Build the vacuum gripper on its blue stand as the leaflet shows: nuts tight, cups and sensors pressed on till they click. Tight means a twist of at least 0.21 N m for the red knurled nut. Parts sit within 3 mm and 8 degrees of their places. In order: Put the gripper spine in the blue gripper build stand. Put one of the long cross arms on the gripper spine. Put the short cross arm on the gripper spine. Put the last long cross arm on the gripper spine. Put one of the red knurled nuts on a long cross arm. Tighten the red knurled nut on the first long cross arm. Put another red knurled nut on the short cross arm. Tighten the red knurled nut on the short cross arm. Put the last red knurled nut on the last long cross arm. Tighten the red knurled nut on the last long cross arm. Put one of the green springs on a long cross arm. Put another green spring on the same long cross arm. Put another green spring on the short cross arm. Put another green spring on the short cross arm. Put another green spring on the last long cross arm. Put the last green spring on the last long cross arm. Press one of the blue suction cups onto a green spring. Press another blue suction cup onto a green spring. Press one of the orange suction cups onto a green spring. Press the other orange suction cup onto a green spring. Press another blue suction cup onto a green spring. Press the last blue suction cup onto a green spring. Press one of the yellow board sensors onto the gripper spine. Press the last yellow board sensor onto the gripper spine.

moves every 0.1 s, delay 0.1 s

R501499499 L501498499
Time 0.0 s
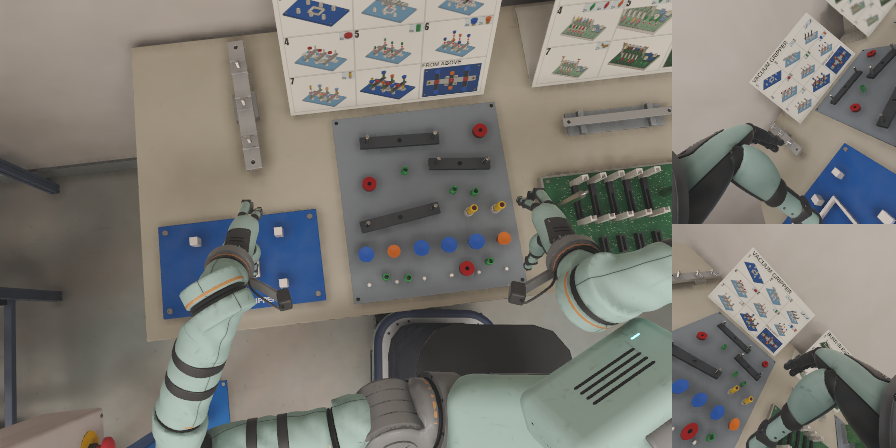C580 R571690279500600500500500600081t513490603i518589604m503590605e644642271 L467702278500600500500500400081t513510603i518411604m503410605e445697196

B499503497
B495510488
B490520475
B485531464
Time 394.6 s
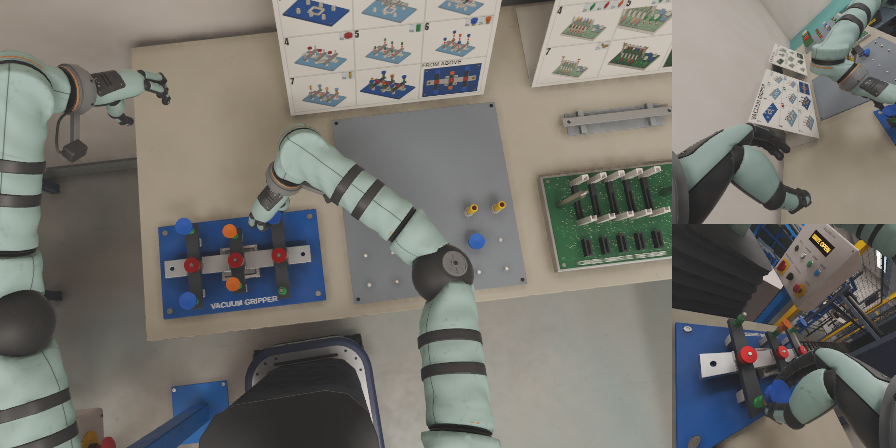C580 R469738294500600500422500437023t512520604i520556605m505556605e539692263 L425687328500600500421500438050t513492605i520429606m505429606e399662245

R501500499t500499500i499502500m500502500
R501498499t500498500i500502500m500502500
R501497498t500494500i500506500m500506500
R500496498t500491500i500511500m500510500
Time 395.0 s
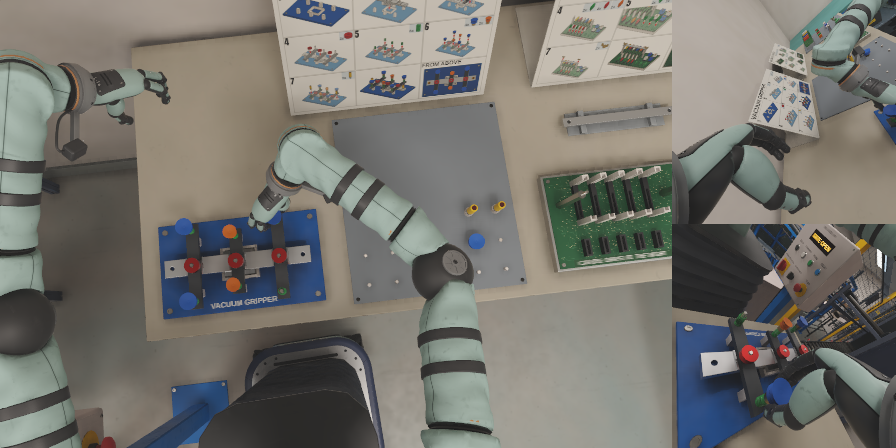C580 R469738294500600500422500437028t512518604i519559605m504558605e540692263 L425687328500600500421500438050t513492605i520429606m505429606e399662245

R500495499t500493500i500508500m501508500
R501487499i501504500
R505479498500501500500t501499500
R519478497500504500500
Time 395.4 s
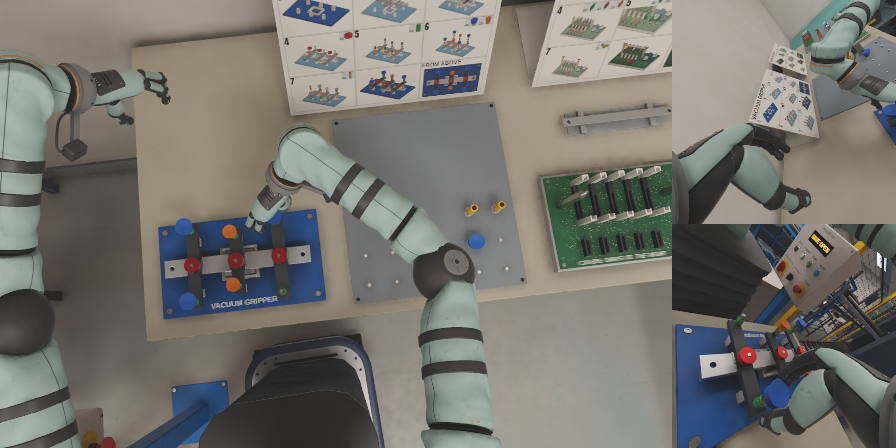C580 R469736294500600500422500437044t512511604i519568605m505567605e540691263 L425687328500600500421500438050t513492605i520429606m505429606e399662245

R534482496500507500500e539492497
R546490495500510500500e549495492
R552498494500511500500
R553502494499511500500
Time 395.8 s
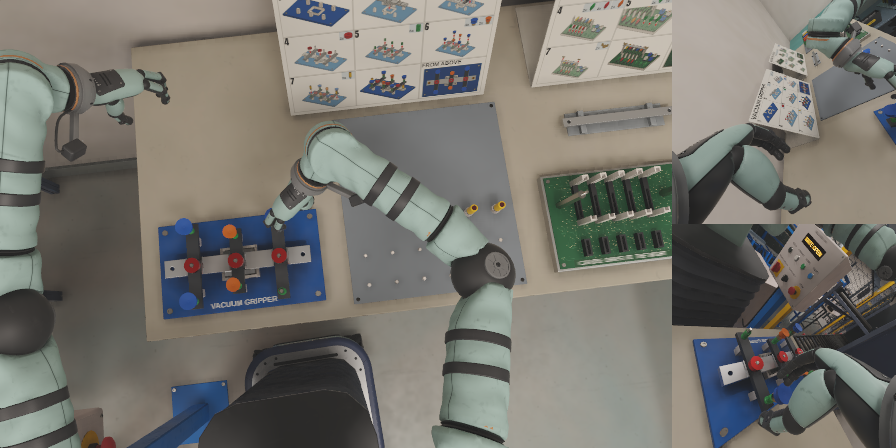C580 R482729293501600501416501446044t513511604i520568605m505567605e557688262 L425687328500600500421500438050t513492605i520429606m505429606e398662245

R552505494499512500500
R552506494499512500500
R552507494499511500500
R551507494499511500500
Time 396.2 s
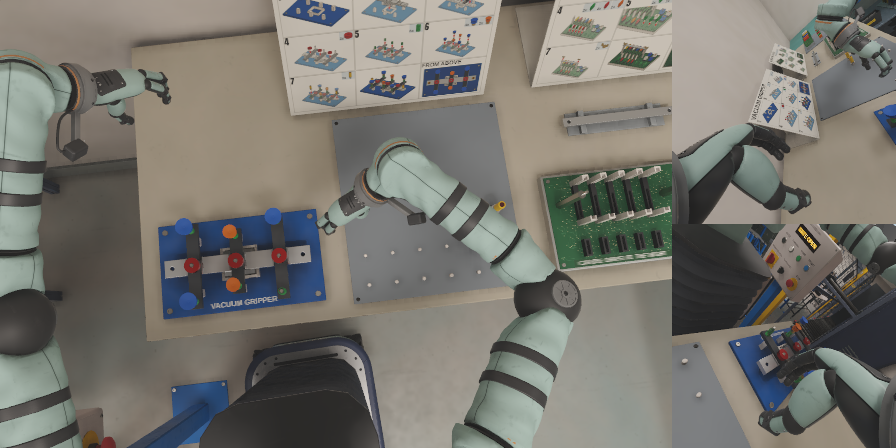C580 R506731291500600500408500462044t513511604i520568605m505567605e579688252 L426687328500600500421500438050t513492605i520429606m505429606e399662245

R551507494500511500500
R551507495500511499500
R551507495499511499500
R550507494500511500500
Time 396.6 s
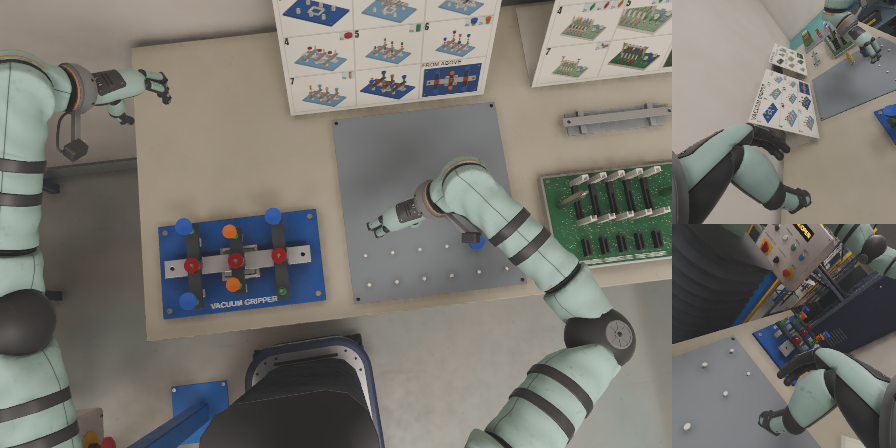C580 R532735289500600500402500481044t513511604i520568605m505567605e597685235 L426687328500600500421500438050t513492605i520429606m505429606e399662245

R550507494500512500500
R550506494500512499500
R549507494500511499500
R546510494500510499500
